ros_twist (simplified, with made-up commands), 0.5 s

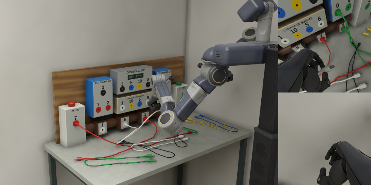R 496 -146 298, 33 -44 -83, 14 -85 50, 13, tips 17 27 106, 17 67 107, 6 43 74, -10 40 66, -21 39 59. L 452 292 171, -11 -38 -92, -96 -20 19, 2, tips 18 -36 106, 18 -60 108, 6 -45 62, -10 -43 55, -22 -42 50. Base. Camera -1183 1070 769, 90 -35 -26, -36 -93 1

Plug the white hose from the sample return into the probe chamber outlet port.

right_twist: {linear: {x: 0.000, y: 0.000, z: 0.000}, angular: {x: 0.00, y: 0.00, z: 0.00}}
right_gripper: {position: 0.013}
right_thumb: {thumb_x: 0.000, thumb_y: 0.000, thumb_z: 0.000}
right_index: {index_x: 0.000, index_y: 0.000, index_z: 0.000}
right_middle: {middle_x: 0.000, middle_y: 0.000, middle_z: 0.000}
right_ring: {ring_x: 0.000, ring_y: 0.000, ring_z: 0.000}
right_little: {little_x: 0.000, little_y: 0.000, little_z: 0.000}
left_twist: {linear: {x: 0.120, y: -0.037, z: 0.068}, angular: {x: 0.02, y: 0.17, z: 1.09}}
left_gripper: {position: 0.000}
left_thumb: {thumb_x: 0.003, thumb_y: -0.023, thumb_z: -0.022}
left_index: {index_x: 0.005, index_y: 0.020, index_z: -0.021}
left_middle: {middle_x: 0.000, middle_y: 0.000, middle_z: 0.000}
left_ring: {ring_x: 0.000, ring_y: 0.000, ring_z: 0.000}
left_little: {little_x: 0.000, little_y: 0.000, little_z: 0.000}
cmd_vel: {linear: {x: 0.000, y: 0.000}, angular: {z: 0.000}}
